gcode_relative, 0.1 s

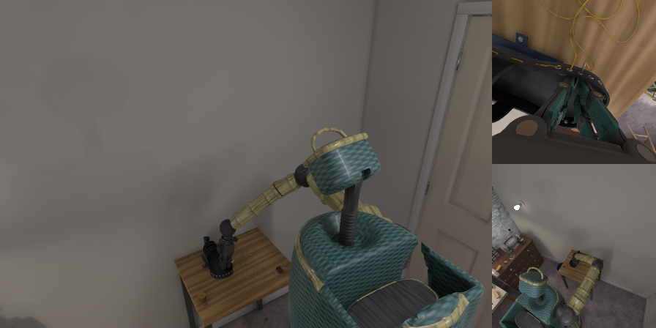R 729 164 96, -2 16 -99, -99 -14 -1, 12. Camera -470 522 1313, 82 -35 -45, -42 -91 -5

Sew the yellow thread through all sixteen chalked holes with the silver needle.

G91 G1 X0.5 Y-0.3 Z-0.1 A0.0 B0.0 C0.0 S0.0
